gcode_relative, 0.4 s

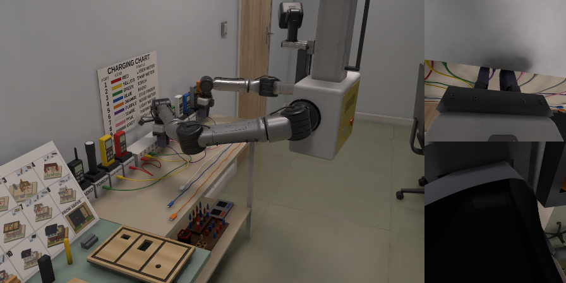R 699 -211 40, 8 1 -100, 13 -99 0, 24. L 650 211 44, -1 -1 -100, 12 -99 1, 22. Base. Camera -366 1472 768, 47 -78 -41, -86 -52 0

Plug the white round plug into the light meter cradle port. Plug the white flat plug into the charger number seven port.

T1 G91 G1 X-28.4 Y0.4 Z26.9 A0.0 B-0.1 C-4.0 S23.5
T2 G91 G1 X-30.4 Y15.3 Z26.9 A0.0 B-0.3 C6.5 S21.9
